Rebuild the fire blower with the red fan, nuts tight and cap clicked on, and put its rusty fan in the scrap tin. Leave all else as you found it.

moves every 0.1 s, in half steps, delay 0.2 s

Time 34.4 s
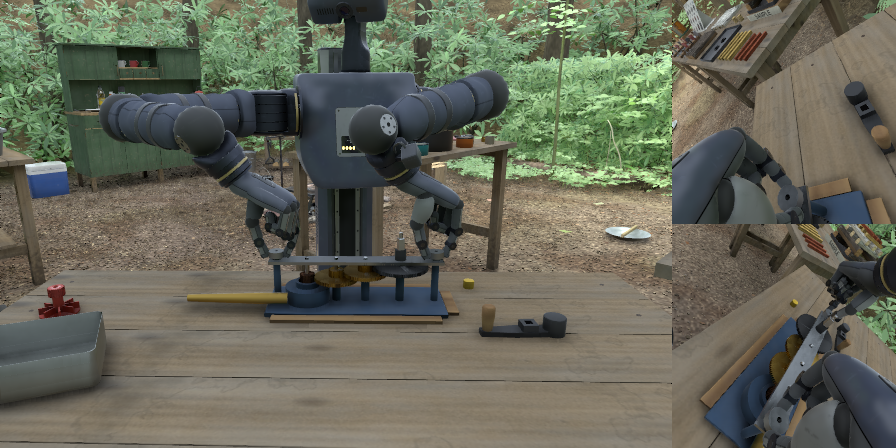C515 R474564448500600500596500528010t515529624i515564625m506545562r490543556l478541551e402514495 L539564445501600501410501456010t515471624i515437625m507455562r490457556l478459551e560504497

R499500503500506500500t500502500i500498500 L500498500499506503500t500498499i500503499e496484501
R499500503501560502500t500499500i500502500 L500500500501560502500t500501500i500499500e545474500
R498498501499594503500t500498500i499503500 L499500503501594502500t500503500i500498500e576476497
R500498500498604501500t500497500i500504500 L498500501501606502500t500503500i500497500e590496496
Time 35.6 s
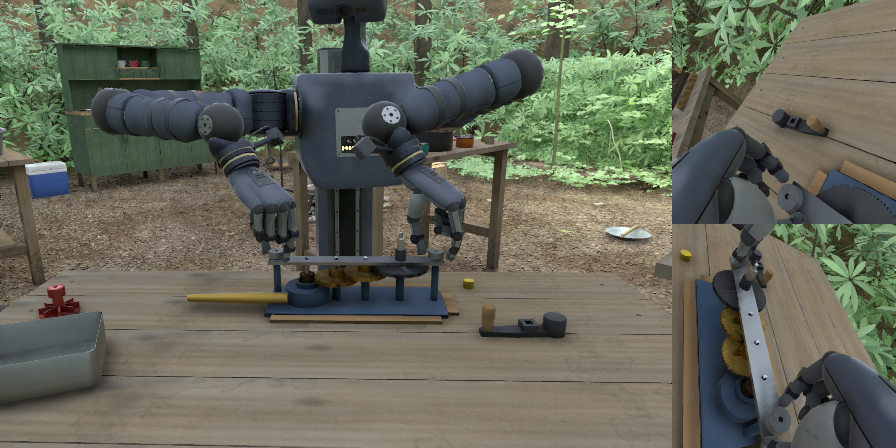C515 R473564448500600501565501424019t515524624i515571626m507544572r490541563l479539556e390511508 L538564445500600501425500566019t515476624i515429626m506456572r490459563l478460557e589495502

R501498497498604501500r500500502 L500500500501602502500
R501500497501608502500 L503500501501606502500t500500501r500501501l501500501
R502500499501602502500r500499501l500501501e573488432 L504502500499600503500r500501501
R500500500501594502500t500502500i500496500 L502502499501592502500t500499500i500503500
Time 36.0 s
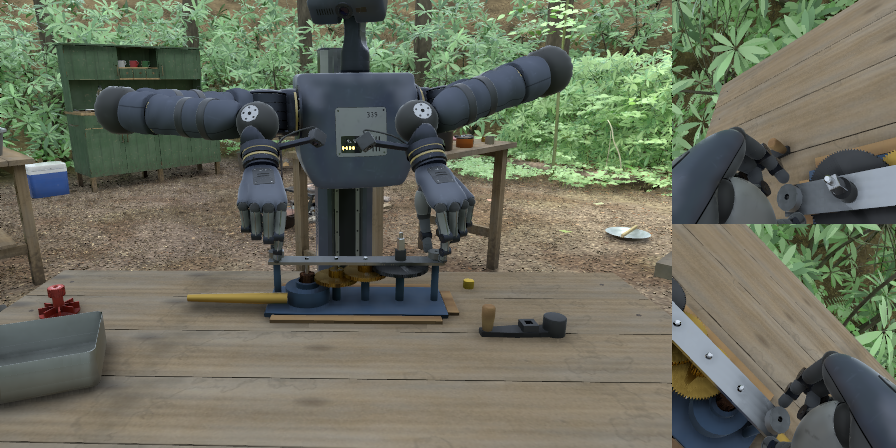C515 R474564448501600500499500400018t515524624i515570626m507544574r490541565l479538559e399510498 L538564445501600501487499599019t515476624i515429626m506456574r490459565l478460558e606496509

R498500501501588502500t500511500i501488500 L499500498501586502500t500490500i501511500
R498500501503580501500t500504499i500495499e567486456 L499498498501578502500t500496499i500503499
R500500500501532502500t500503500i500498499e532476482 L502500499501532502500t501490498i501508498m500500499r500500499l500500499
R500500500501472502500t501505499i501491498 L502500499498472501500t501486496i502513496m500500497r500500497l500500497
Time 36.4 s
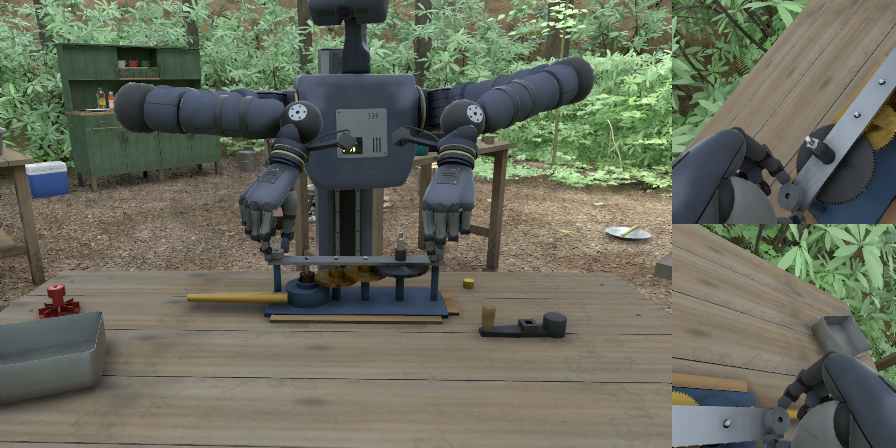C515 R474564448501600500436500423011t515529625i515565626m507544574r490540566l478539560e413508487 L538564446500600500551499586012t515472625i515435626m506456574r490460566l479460559e615501513

R499500503502430499500t501512497i502485496m500500497r500500497l501500498 L499500503499430498500t501486496e479484489
R497500503502410499500t501517495i503479494 L496500501499410498500t500493498i500508498m500500497r500500497l501500498
R499500503500400500500m500500497r500500497l501500497 L497500499500400500500t501494499i500507498m500500497r500500497l501499498
R501500502500392500500m500500497r500500497 L500500500500392500500t503492498i501508497m500500497l501499498
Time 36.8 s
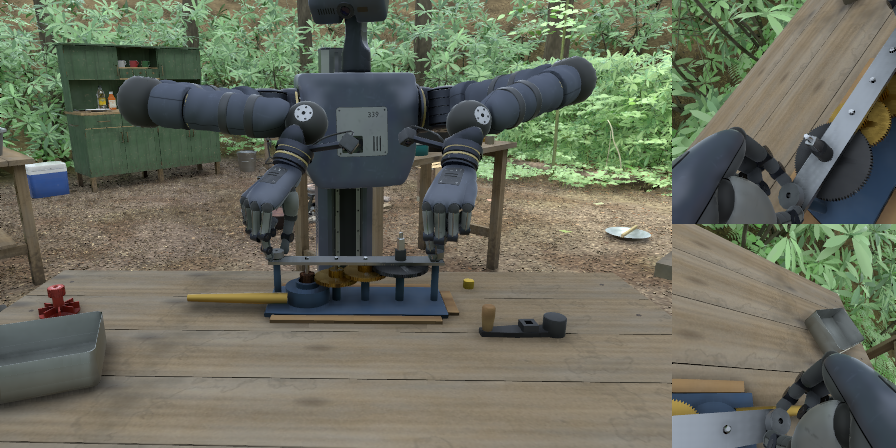C515 R474564448500600501456501410009t516530624i515564626m507544572r490540564l479539559e405507493 L539564446500600501530499596009t514470624i516435625m507456571r490460563l479460557e611499511

R499500503499392498500m500500497r500500497l501500498 L500500500499390498500t503489497i502510497m500500497r500500497l500500498
R499500503499400498500m500500497r500500497l500500498 L498500501499398498500t502487497i501511497m500500497l500500498
R499502503501406497500 L498500501501408497500t502485496i501512497m500500497r500499497l500500498
R500502500501412497500m500500497r500501497l500500498 L500500500502414499500t503484496i502514496m500500497l500499498
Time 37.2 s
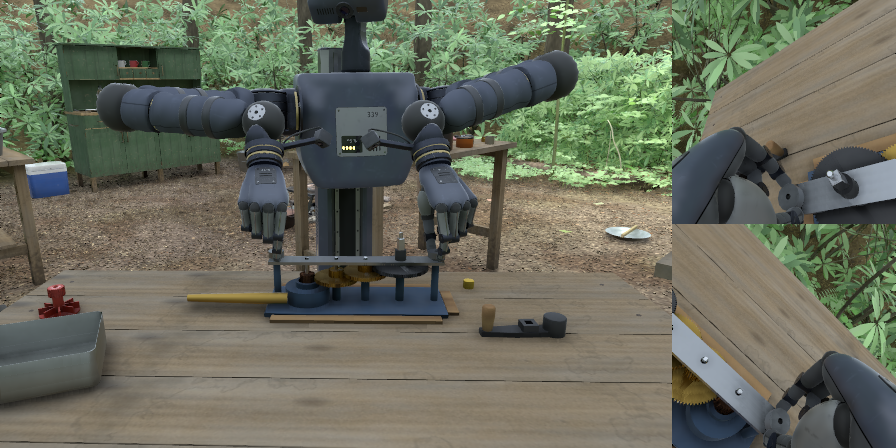C515 R474564448499600500530501405008t516530624i515563626m507544568r490540561l479539556e392510506 L539564445499600500455500589010t514471624i516436625m507456567r490460560l479460554e596497504

R500500500499416498500 L500500500502416499500t503484495
R500500500499418498500m500500497r500501498l500501498e506500493 L500500500501416497500m500499498r499499499l500499499
R500500500502416499500e514514480 L500500500501416497500l500499499
R500500500502414499500 L500500500502414499500e437542485
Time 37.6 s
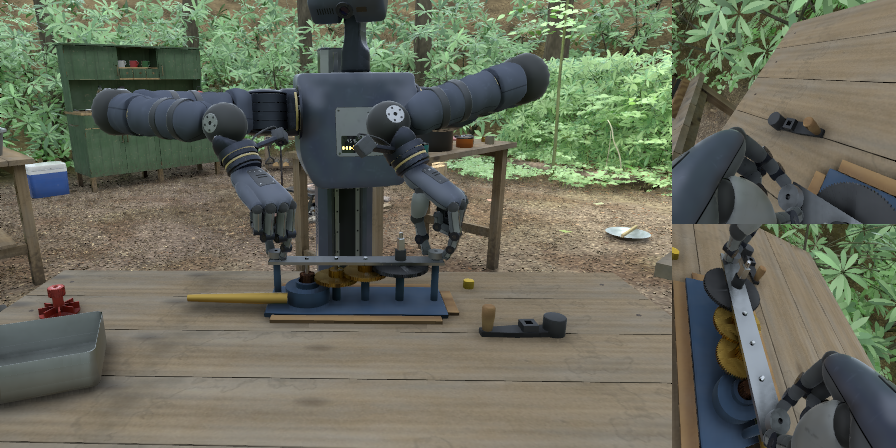C515 R474564448499600500581500441008t516530624i515563626m507544565r490541558l479540553e390512508 L539564445499600500411500546009t514470624i515436625m507456564r490459557l478459552e581500499

R500502500502408499500t499516495m500501499r499501499l500501499 L500500500502408499500r500498499
R500500500500398500500 L501502502502398499500e419512496
R500500500499398498500 L501502502502398499500e410482504
R500500500499412498500t500516495r500501499l500501499 L500500500500412500500e419486507
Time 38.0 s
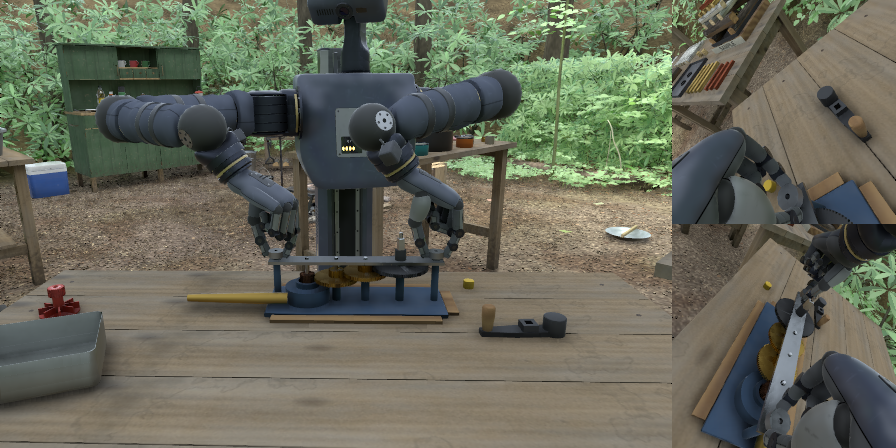C515 R474564448499600500600501503009t515530624i515563626m507545563r490541557l478541552e397516499 L539564445500600500402500482010t514470624i516436625m507455563r490457556l478458551e567506496

R500500500500430500500 L500500500500430500500e431500509
R502500499501456502500e535510474 L500500500501458502500
L500500500501484502500e482502503
L500500500t503490497i501510497
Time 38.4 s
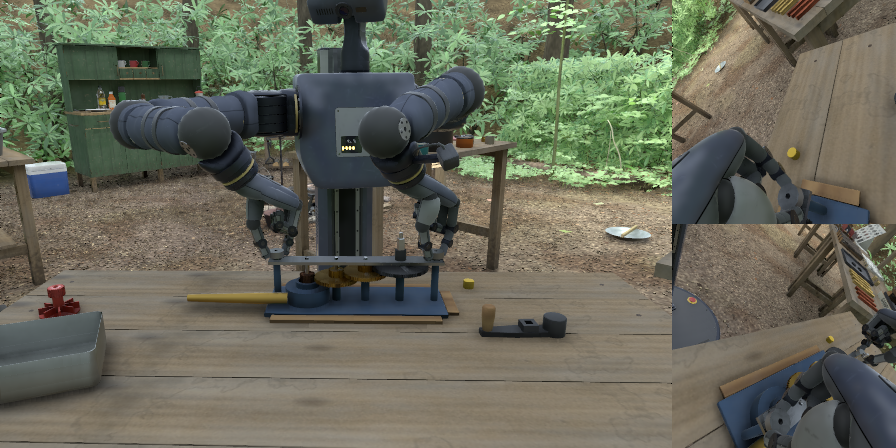C515 R474564448500600500581499558009t515530624i515563626m507545563r490542556l478542551e408517491 L539564445501600500429501430010t514470624i516436625m507455563r490457556l478458551e553505498

L500500500500500500500t503491498i501508498
Lt502495499i500505499
Li501505499
R500502500
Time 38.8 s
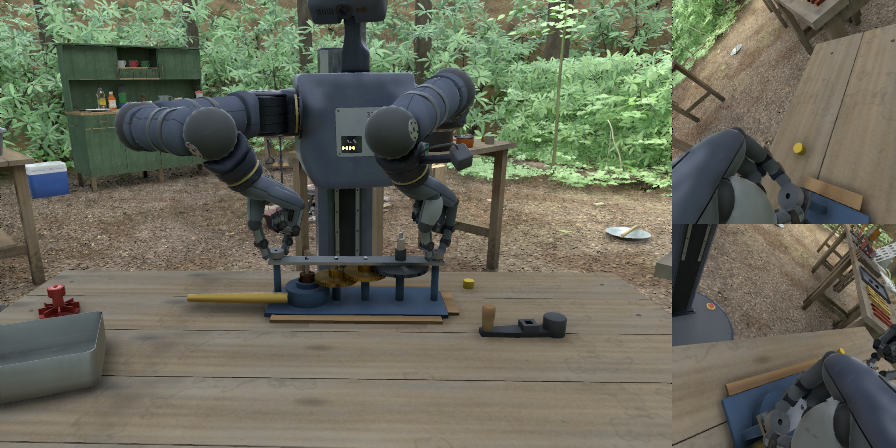C515 R474564448500600501579500561009t515529624i515562626m507545563r490542556l478542551e408517490 L539564445500600500431500427010t515470624i515436625m507455563r490457556l478458551e552504498

Lm500500501
L501502497
hold
Lt501492498i501508498r500500501
L500502500t501490498i501510497
R501502497500512500500t500510497i502489496 L500502500500512500500t501494499i501506499r499500500
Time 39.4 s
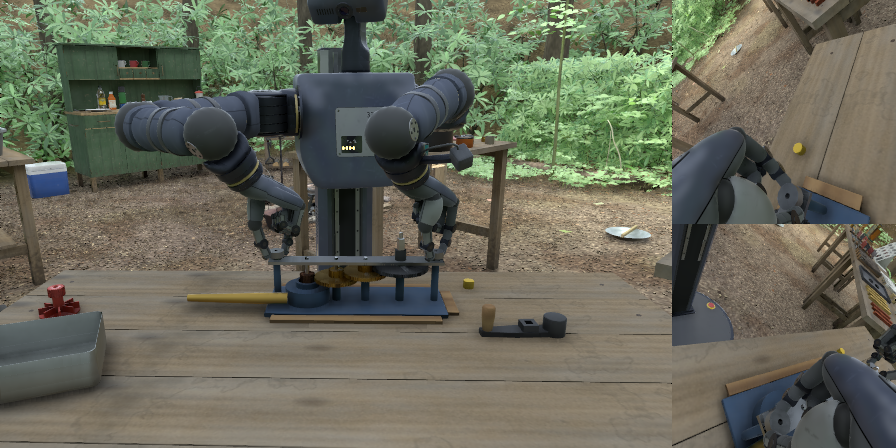C515 R474564448500600500579500561009t515529624i515562626m507545563r490542556l478542551e408517490 L539564445500600501431500428010t515470624i515435625m507455564r490457556l478458551e552505498

R499502498500542500500t500502500i500498500 L502502499500542500500t500499500i500501500r500500499e533478498
R499502498500572500500t500499500i500501500 L503502501500572500500t500502500i500498500e562474496
R499502498498596501500t500498500i499502500 L502502499500596500500t500503500i500497500e580478496
R500500500498606501500t501496500i500502500 L500500500501604502500t499503500i500496500e588494496
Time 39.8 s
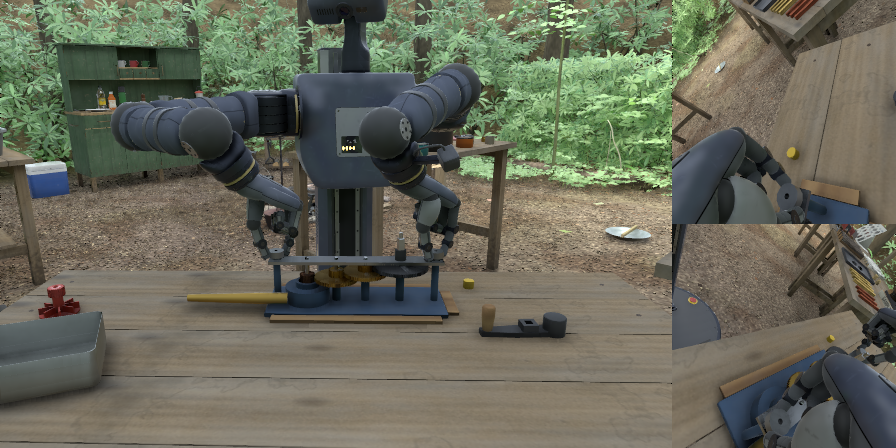C515 R474564448500600501593500536011t515528625i515565626m507545563r490542556l478542551e402517495 L539564445500600501413501450012t516472624i515435625m507455564r490457556l478458551e558501497

R500500500500602500500t501494500i500507500m500500502r500499502l500499501 L498498501501600502500t499503500e586498502
R500500500499594498500t500496500i500506499m500501504r500497503l500500503 L499498498498594501500
R502500499499588498500t500499500i500505499m500498507r500499505l500499504 L499500498498588501500t500502500i500499500m500501505r500500503l500502504
R503500501500584500500i500502499m499498508r500499504l501498506 L501502502500582500500i500499500m500500506r500501504l500501503e567486513
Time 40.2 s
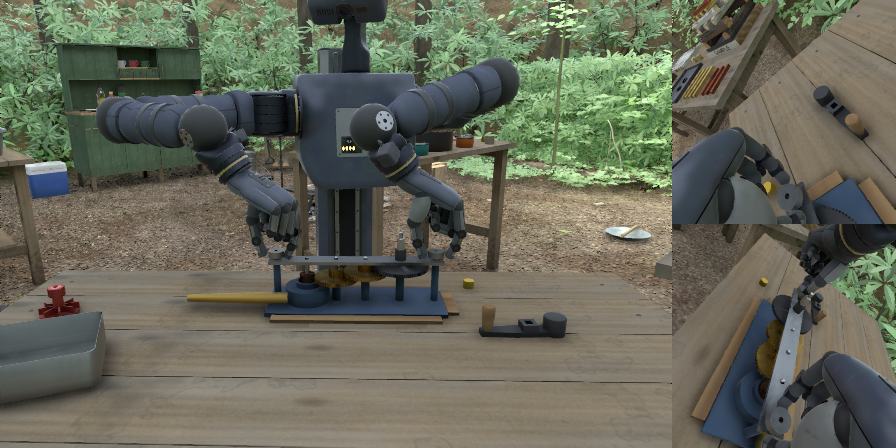C515 R473564448499600501594501465020t515523625i515570626m507545565r490541558l478542552e391515506 L539564445500600500402500521017t515475624i515431625m507455564r490457556l478458551e576499498

R501500502500582500500i500499500 L501500502500580500500m500500506r500502507l501502505
R502500499500586500500m500500503r500500502l500500502 L503500501500584500500m499501505r500501504l500500503
R502498499500590500500m500500502r500500502l500500502 L502500499500588500500r500500503l500500503
R502498499498596501500r500500502 L500500500501594502500m500500503r500500502l500500502
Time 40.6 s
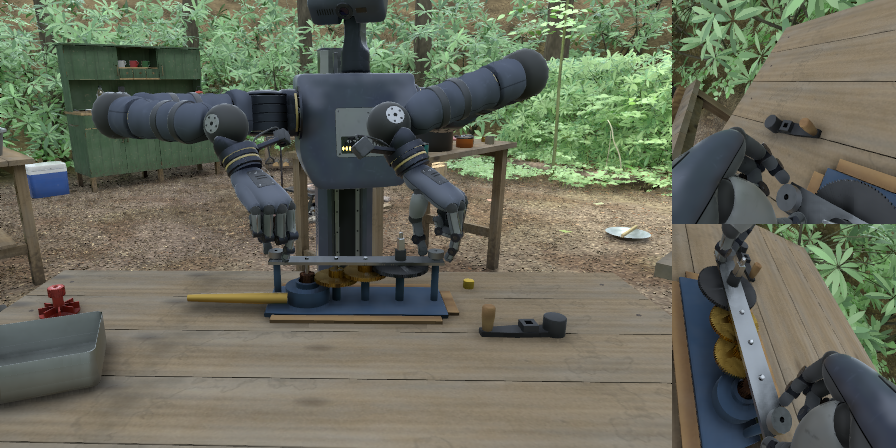C515 R474564448500600501556501417019t516523625i515571625m506543573r490540562l478540558e390513508 L539564445500600500433500574018t515476624i515430625m506456571r490459563l478460556e590495502

R499500498499606503500r500500502 L500500500501604502500
R501500497501608502500r500500502l501499501 L503500501501606502500r500500502
R501498497501600502500r500500502 L503502501501598502500r500501501l501500501
R500500500501594502500t500504500i500496500 L502500499501590502500t500496500i500504500r500501501l501501502
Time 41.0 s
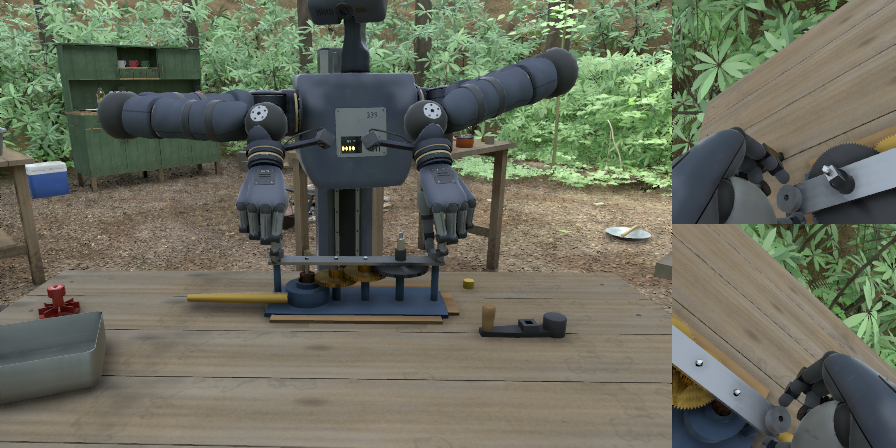C515 R474564448501600500485501401019t516523625i515571625m506543574r490540565l478539560e399513497 L538564445501600501500499600018t515476624i515430625m507456574r490459565l478460558e607497509

R498502501501586502500t499512500i500488500e570492448 L499500498501582502500t500489500i500512500r500501501e526514514
R500502500501574502500t499509500i500490500e560470460 L501500497499572503500t500496500i500505500
R500498500501524502500t500505499i500495499m500501500l500500499e525454488 L501500497499524503500t501495498i501505498m500500499r500500499l500500499
R500500500501466502500t503511496i502490496m500500497r500500498l500500498 L502502499500466500500t500487496i502510496m500500497r500500497l500500497e492492497
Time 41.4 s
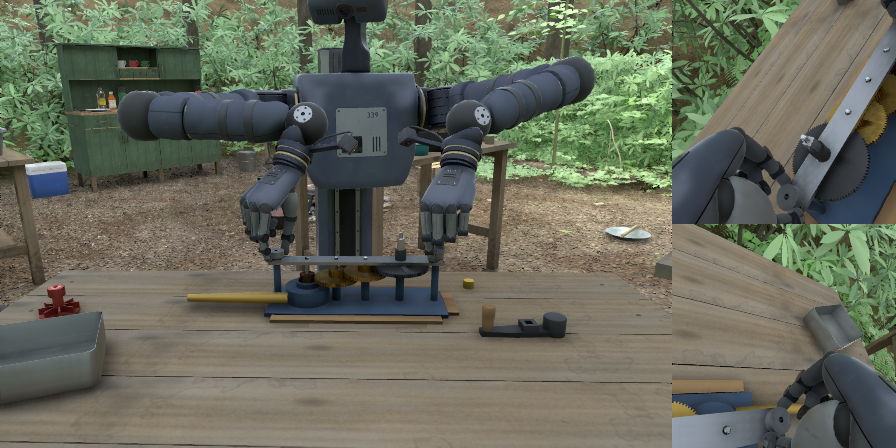C515 R474564448501600500431500428011t514529625i515565626m506543574r490540566l479539560e413510487 L538564445500600500558500582012t516472625i515435626m507456574r490460566l479461560e615500513

R499500503502426499500t504516494i503485494r500500497l501500497 L499500503501426497500t500486496i501511496l501500497e478488487
R496500501502408499500t502511497i502490497m500500497r500500497 L496498501499408498500t501492498i501507498m500500497r500500497l501500497
R498498501499400498500t500510497m500500497r500500497l501501497 L497498499500398500500t503490498i501509498m500500497r500500497
R500498500499394498500t498512497i501489497m500500497r500500497 L499498498500392500500t504488497i502511497m500500497r500500497l500500498
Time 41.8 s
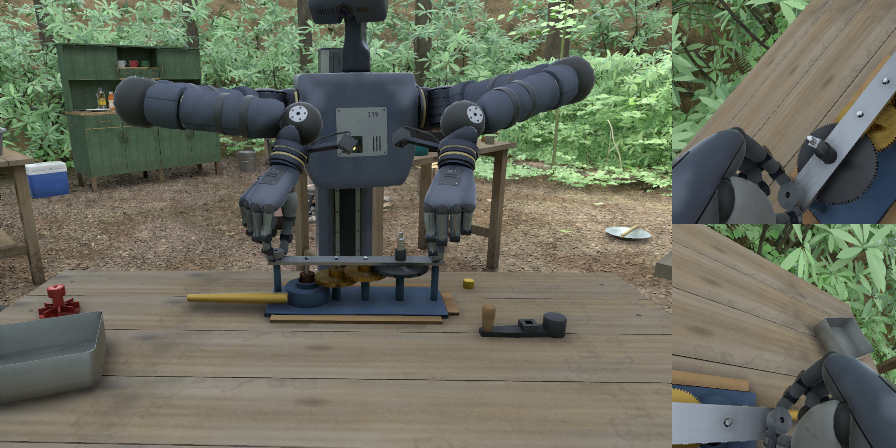C515 R474564448500600501467501406008t517530624i516564625m506543571r490540563l479539557e405507493 L539564445500600501519499598010t513471624i515436625m507456571r490460563l479461557e611498511

R500498500499394498500t499514496i502486496m500500497r500500497l500500498 L497498499499392498500t504486496i501512496m500500497r500500497l500500498
R500498500499400498500t499515495i502485495m500500497r500500497l500500498 L497498499499400498500t505484495i502513496m500500497r500500497l500499498
R500500500499408498500t500516495i503483495m500500497l500500498 L497500499499406498500m500500497l500499498
R500498500499414498500m500500497r500501498l500501498 L500500500501412497500m500500497r500499498l500499498
